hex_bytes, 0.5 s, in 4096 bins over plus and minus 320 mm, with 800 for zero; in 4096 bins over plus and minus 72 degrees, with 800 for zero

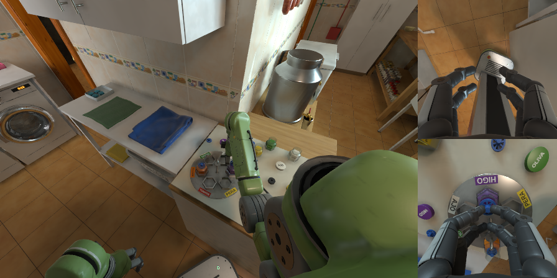R 106 640 443, 0 100 0, -7 0 -100, 6, tips 18 -10 146, 18 12 146, -18 5 146, -18 -6 146. L -263 658 26, 0 100 0, 67 0 74, 40, tips 18 28 147, 18 -28 146, -18 -28 146, -18 28 147. Base. Camera 757, 0 74 68, 100 0 0

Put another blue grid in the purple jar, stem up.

802800836800800800FFF8007EE80B80081C80F80081780F8007E480E800800800800800800AF6800800800800800800800800800800800800800800800
